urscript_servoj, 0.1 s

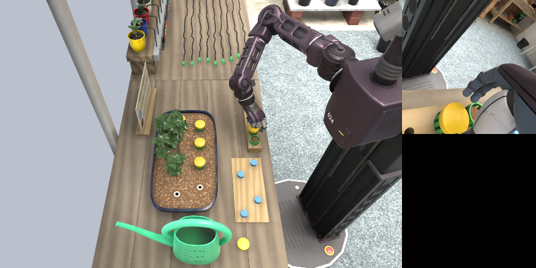R joints 86 79 -123 121 112 -55 -97, 258 -240 88, 0 0 -100, -50 86 0, 51, tips 12 7 105, 20 69 106, 5 70 105, -8 34 55, -18 33 50. Torso joints 721. Base. Camera 670 446 1060, -15 -58 -80, -97 26 -1
servoj([1.4939, 1.3773, -2.1461, 2.1038, 1.9540, -0.9639, -1.6928])
rq_move(95)
set_thumb([0.012, 0.007, 0.105])
set_index([0.020, 0.069, 0.106])
set_middle([0.005, 0.070, 0.105])
set_ring([-0.008, 0.034, 0.055])
set_little([-0.018, 0.033, 0.050])
set_torso([0.721])
set_base([0.000, 0.000, 0.0000])

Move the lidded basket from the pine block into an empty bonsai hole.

rq_move(102)
set_thumb([0.012, 0.008, 0.105])
set_index([0.020, 0.070, 0.106])
